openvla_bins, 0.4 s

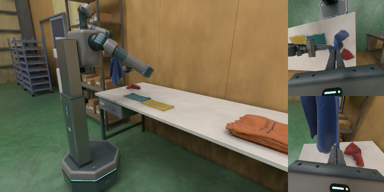R -238 -254 1951, -44 29 85, 86 -15 49, 3. L -335 -444 1934, 21 96 19, -67 0 74, 5. Base. Camera 1356, -1 -96 -30

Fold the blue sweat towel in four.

120 131 106 103 121 117 0 107 138 131 118 177 133 0 128 128 128
